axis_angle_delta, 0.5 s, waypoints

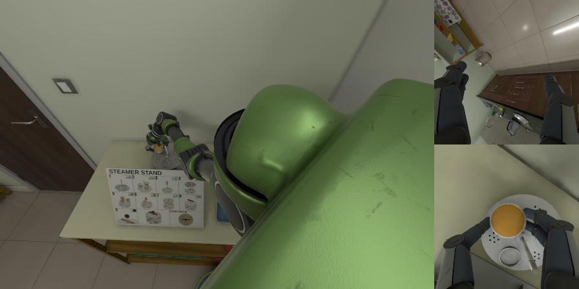R 702 -490 123, 26 -13 -96, -43 -90 1, 48, tips 0 -31 145, 12 34 146, -12 32 146. L 531 582 230, 50 31 -81, -87 19 -46, 126, tips 0 75 145, 12 -74 147, -12 -74 147. Base. Head -60 49. Camera 74 -68 932, 33 -57 -75, -87 -50 0

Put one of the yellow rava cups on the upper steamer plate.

right position: 0.0 0.1 -1.4; rotation: -0.96 0.22 -0.15 0.2; gripper: 3.3; thumb: 0.0 1.1 -0.2; index: 0.0 -0.8 -0.1; middle: 0.0 -1.0 -0.2
left position: 0.0 0.0 0.0
